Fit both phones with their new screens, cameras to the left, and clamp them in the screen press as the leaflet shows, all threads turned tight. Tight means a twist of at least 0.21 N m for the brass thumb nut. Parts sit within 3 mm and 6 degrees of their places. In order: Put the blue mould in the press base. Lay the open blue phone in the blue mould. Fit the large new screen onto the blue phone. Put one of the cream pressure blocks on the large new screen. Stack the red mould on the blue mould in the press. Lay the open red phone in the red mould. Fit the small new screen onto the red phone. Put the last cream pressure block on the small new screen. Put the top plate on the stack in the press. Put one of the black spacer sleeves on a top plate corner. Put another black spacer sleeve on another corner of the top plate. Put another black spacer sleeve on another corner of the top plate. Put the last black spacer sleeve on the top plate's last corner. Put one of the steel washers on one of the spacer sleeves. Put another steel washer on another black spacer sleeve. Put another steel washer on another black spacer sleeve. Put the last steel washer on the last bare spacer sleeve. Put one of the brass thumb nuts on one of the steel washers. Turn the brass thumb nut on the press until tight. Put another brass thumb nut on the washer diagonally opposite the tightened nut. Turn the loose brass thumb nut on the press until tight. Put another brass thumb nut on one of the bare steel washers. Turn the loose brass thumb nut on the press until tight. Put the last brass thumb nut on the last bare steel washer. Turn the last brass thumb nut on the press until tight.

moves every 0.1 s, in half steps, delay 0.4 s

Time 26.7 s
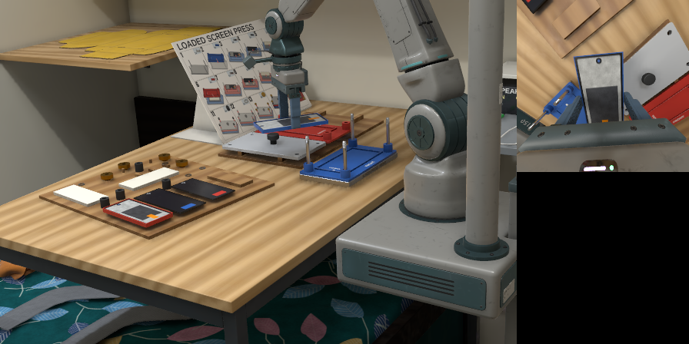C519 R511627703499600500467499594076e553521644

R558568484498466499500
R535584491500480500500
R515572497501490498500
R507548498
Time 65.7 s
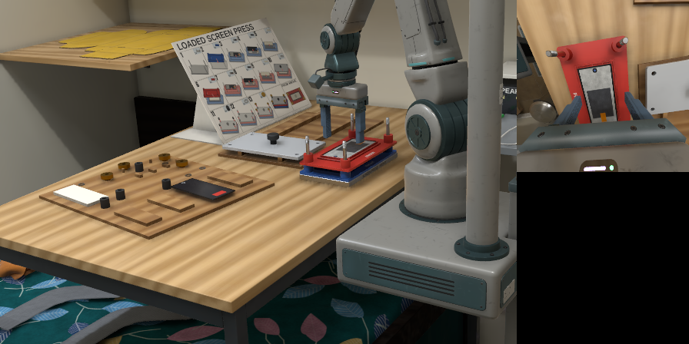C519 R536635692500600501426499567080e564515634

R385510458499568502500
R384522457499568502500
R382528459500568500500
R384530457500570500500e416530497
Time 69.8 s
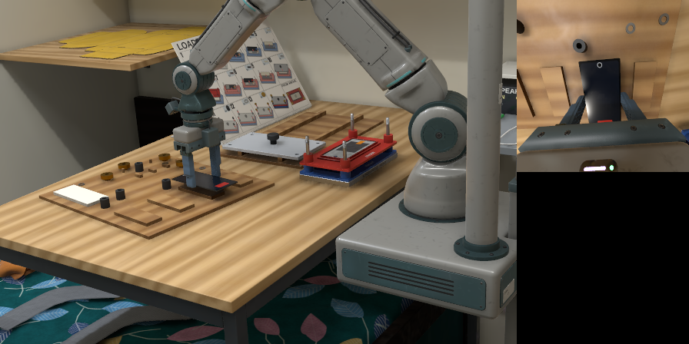C519 R460645665500600500566500575065e519533630

R619450542498432499500
R622462542500430500500
R624478543500428500500
R627490546501426498500
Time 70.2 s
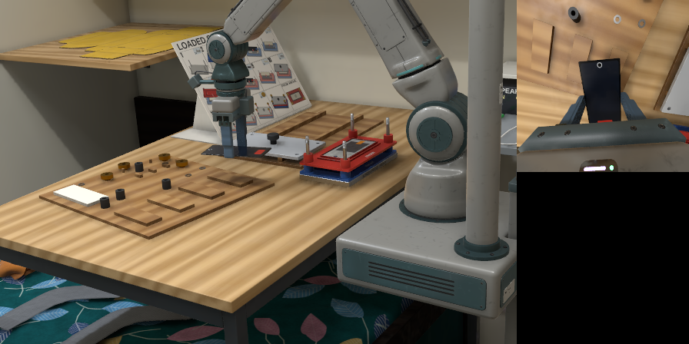C519 R483630673499600500524500597065e542521631

R628498547501424498500
R627502546500424497500
R621510544498428499500
R603532537500438500500
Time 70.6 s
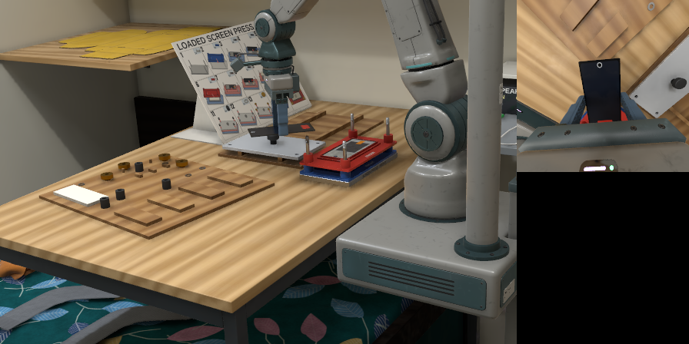C519 R506625681499600500480500598065e555516630

R583550530500450500500
R552554518501468498500
R525544510501484498500
R509526505
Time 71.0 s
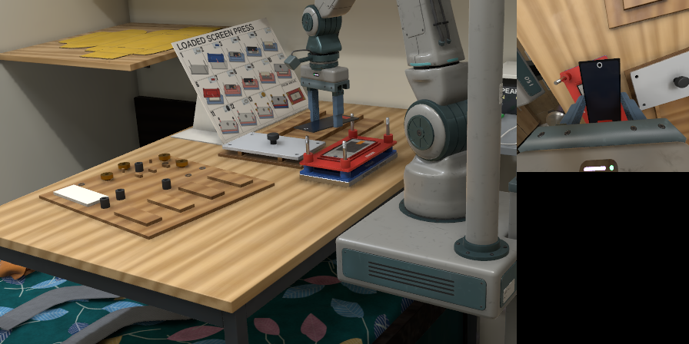C519 R531626690499600499433500575065e565514629

R502510501500498500500
R500500500
hold
R500500500
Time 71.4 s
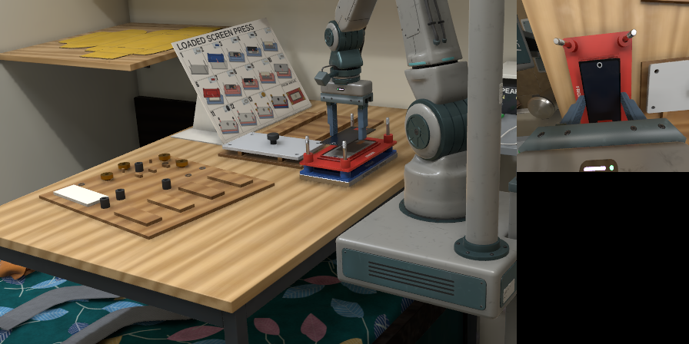C519 R541636694500600500420500560065e565515635

R500508500
R500514500
R498520499
R498522499500498500500
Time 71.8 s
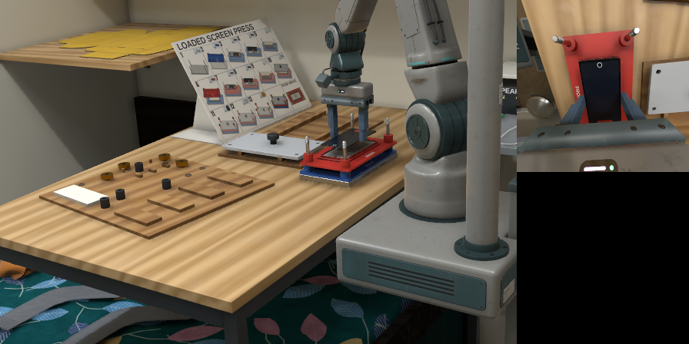C519 R541637694500600500420500559065e564516636

R500520500
R500512500
R500506500
hold
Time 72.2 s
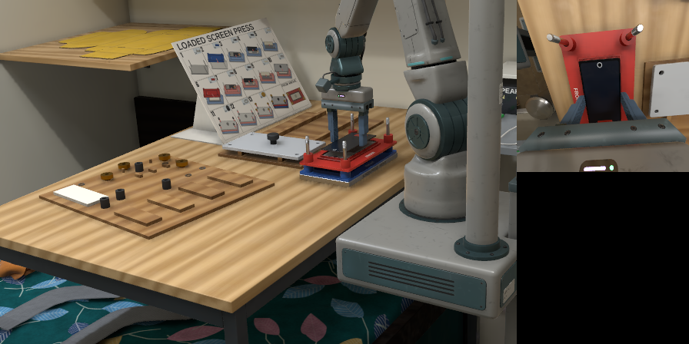C519 R541640694500600500420500559065e564516638

hold
R500502500500500500514
hold
hold
hold
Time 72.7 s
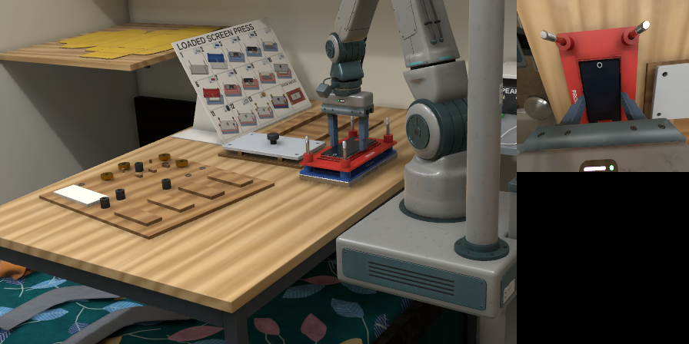C519 R541642694500600500419500559065e563517640

R496488499500502500500
R487468497499504502500
R467448494498510503500
R436436488496520502500
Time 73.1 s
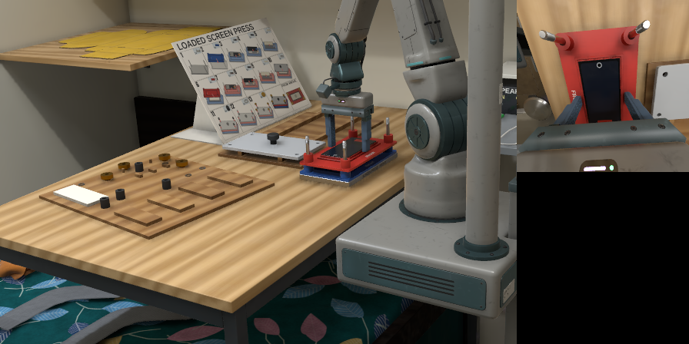C519 R541642694500600500419500559079e563517640

R407440483495530503500
R386448480493536505500
R378464478494540508489
R370482477493540509500
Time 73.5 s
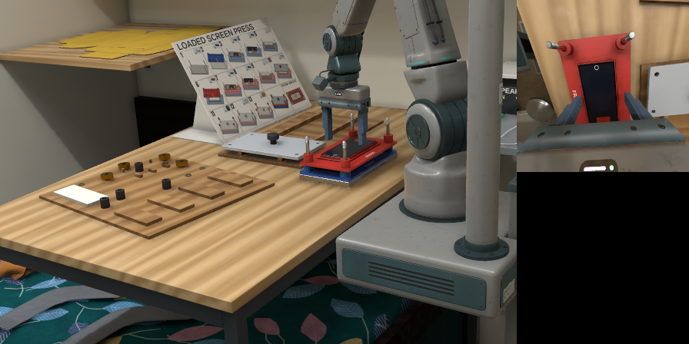C519 R538637693499600499421499562079e564516636

R368498478494542511500
R368508478494542511500
R366514476495542509500
R365516478497544510500e430526509
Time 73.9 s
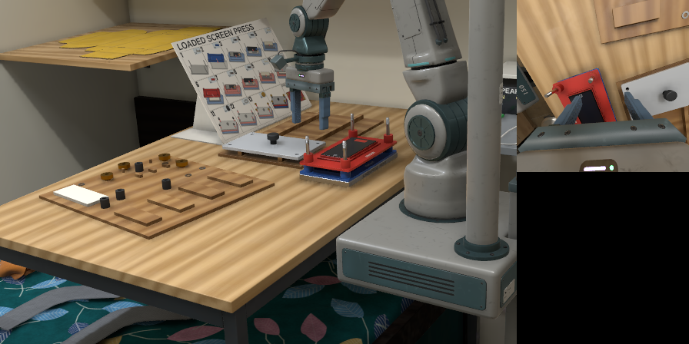C519 R516626689495600496439500579075e560516633

R365518481499544512500
R366516479499542512500
R368518481499542512500
R367518482500542513500
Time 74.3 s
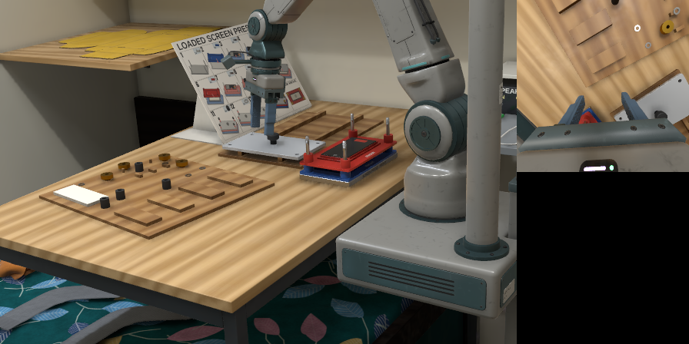C519 R488627685487599495465500594068e549520637

R367516482503544512500
R367516482503544512500
R367516482504542511500
R368516483504542511500
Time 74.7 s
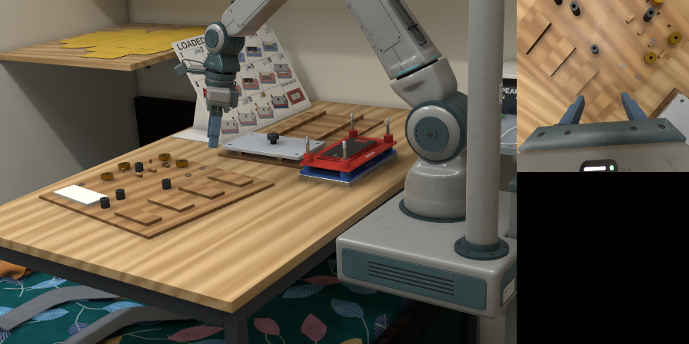C519 R457631680478598499499501600068e530528637

R368516483504542511500
R368516483506544512500
R370516485507542511500
R374514485508540509500
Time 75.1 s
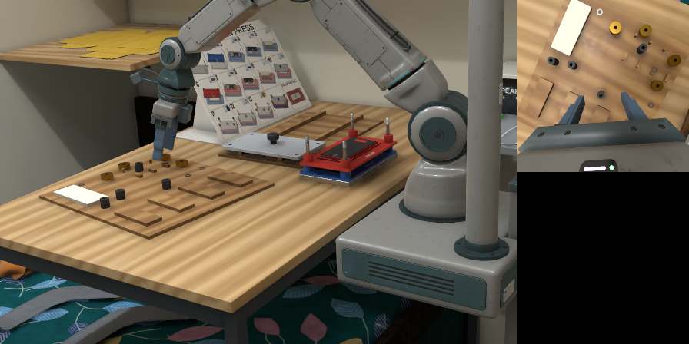C519 R433634676472596507526500596068e517537633

R396512490507534508500
R425510492505526507500
R458504495505514504500
R483502499503506502500
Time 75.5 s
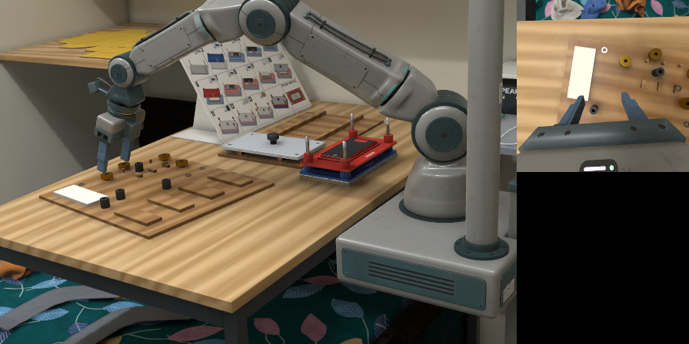C519 R405637672470594519554501584068e499555625

hold
hold
hold
hold
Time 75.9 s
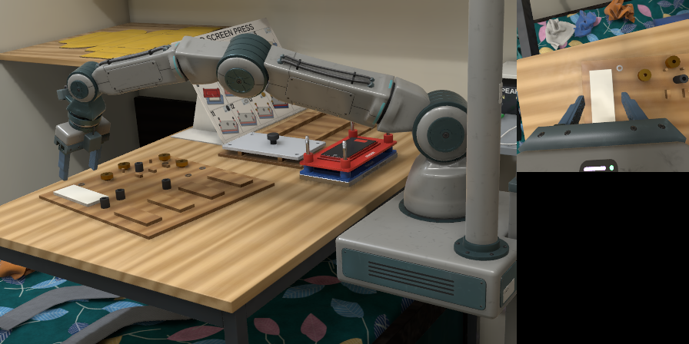C519 R388639670472592528570500572068e488577625

R499522502
R499544502
R499556502
R497548500
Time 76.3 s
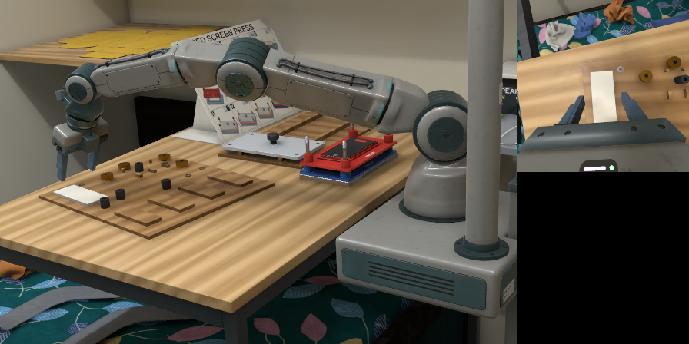C519 R388639670471591528570500571068e488577625

R498536499
R500524500
R500510500
hold
